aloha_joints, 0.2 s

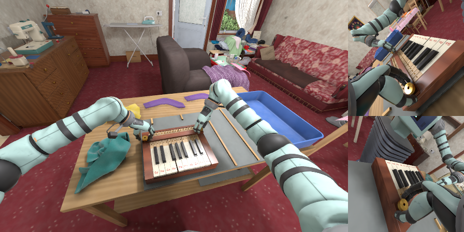R joints 59 43 -23 67 144 -139 -39, 535 -246 88, 0 0 -100, -50 86 0, 32, tips 13 17 104, 20 62 106, 6 62 105. L joints 73 39 -56 86 112 -75 -12, 527 24 89, 0 1 -100, -5 100 1, 31, tips 13 -17 105, 20 -61 105, 5 -61 105. Torso joints 202. Base. Head -12 33. Camera 174 -19 547, 70 -17 -69, -20 -98 4
[1.267, 0.683, -0.979, 1.508, 1.949, -1.314, -0.218, 0.39, 0.013, -0.017, 0.105, 0.020, -0.061, 0.105, 0.005, -0.061, 0.105, 1.029, 0.743, -0.407, 1.176, 2.511, -2.420, -0.678, 0.40, 0.013, 0.017, 0.104, 0.020, 0.062, 0.106, 0.006, 0.062, 0.105, 0.202, 0.000, 0.000, 0.000, -0.209, 0.584]

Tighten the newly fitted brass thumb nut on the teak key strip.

[1.262, 0.766, -1.056, 1.722, 1.533, -1.154, 0.436, 0.38, 0.013, -0.018, 0.105, 0.020, -0.061, 0.105, 0.006, -0.060, 0.105, 1.029, 0.743, -0.407, 1.176, 2.510, -2.420, -0.679, 0.40, 0.013, 0.017, 0.104, 0.020, 0.062, 0.106, 0.006, 0.062, 0.105, 0.202, 0.000, 0.000, 0.000, -0.207, 0.584]
